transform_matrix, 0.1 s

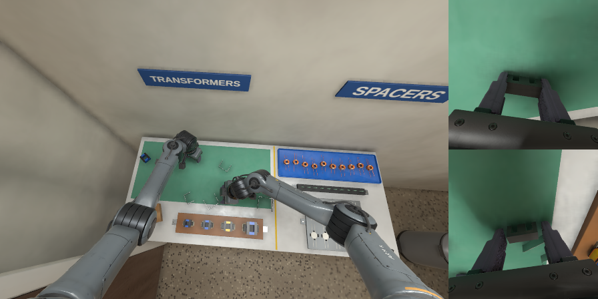R 339 3 817, 0 34 -94, -100 0 0, 55. L 528 155 816, 0 0 -100, 47 88 0, 48. Base. Head 0 69. Camera 216 0 1733, 36 0 -93, 0 -100 0
right matrix: -0.002 -1.000 0.000 0.339 -0.942 0.002 0.336 0.003 -0.336 0.000 -0.942 0.817; gripper: 0.055
left matrix: -0.884 0.467 0.000 0.528 0.467 0.884 -0.001 0.155 0.000 -0.001 -1.000 0.816; gripper: 0.048
base: 0.000 0.000 0.000
head: 0.001 1.201

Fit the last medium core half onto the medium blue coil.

right matrix: -0.002 -1.000 0.001 0.339 -0.942 0.002 0.335 0.003 -0.335 0.000 -0.942 0.819
left matrix: -0.884 0.467 0.000 0.528 0.467 0.884 0.000 0.155 0.000 0.000 -1.000 0.817; gripper: 0.042
